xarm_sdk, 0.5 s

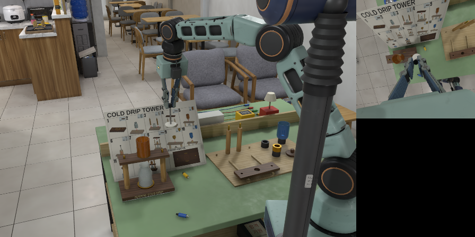R 434 465 371, 23 10 -97, 42 -91 1, 15. Base. Camera -659 359 805, 91 6 -41, 6 -100 -2
arm.set_servo_cartesian([434.4, 464.9, 371.4, 179.7, -14.4, 25.0])
arm.set_gripper_position(91)
base.move(0.0, 0.0, 0.0)

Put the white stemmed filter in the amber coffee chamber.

arm.set_servo_cartesian([403.8, 564.8, 354.7, 179.7, -14.6, 26.2])
arm.set_gripper_position(46)
base.move(-0.1, -0.1, 0.0)
